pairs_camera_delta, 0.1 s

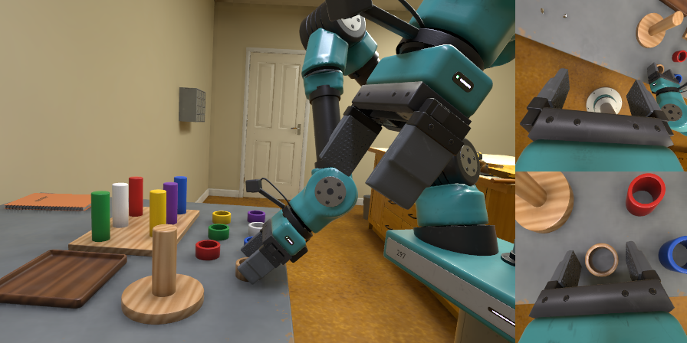R -12 162 593, -75 65 11, 2 -15 99, 73. L 94 -3 292, -54 84 11, -15 -22 96, 94. Camera 1099, 6 -99 -15

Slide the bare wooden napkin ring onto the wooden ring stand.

R: grip=-40 | L: position x=+0 y=+0 z=+0
